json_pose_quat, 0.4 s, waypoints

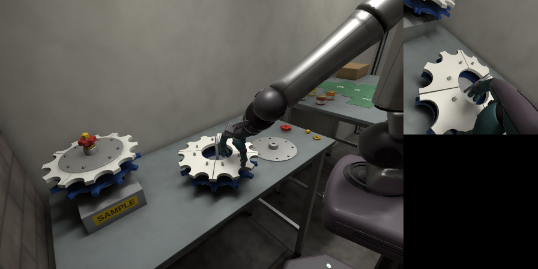R 416 134 974, 0 -2 -100, 96 -29 1, 66, tips 15 6 125, 24 87 126, 7 86 126, -10 40 64, -21 39 58. Base. Camera 128 619 1374, 57 -67 -48, -79 -61 -8
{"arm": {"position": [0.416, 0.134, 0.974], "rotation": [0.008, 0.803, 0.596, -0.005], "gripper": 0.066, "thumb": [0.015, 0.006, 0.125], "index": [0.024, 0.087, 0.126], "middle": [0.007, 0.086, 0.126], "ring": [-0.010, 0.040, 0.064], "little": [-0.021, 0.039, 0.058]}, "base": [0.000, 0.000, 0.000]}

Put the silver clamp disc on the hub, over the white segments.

{"arm": {"position": [0.411, 0.073, 1.006], "rotation": [0.006, 0.867, 0.498, -0.004], "gripper": 0.051, "thumb": [0.015, 0.013, 0.125], "index": [0.024, 0.081, 0.126], "middle": [0.007, 0.079, 0.126], "ring": [-0.010, 0.040, 0.066], "little": [-0.021, 0.039, 0.060]}, "base": [0.000, 0.001, 0.000]}
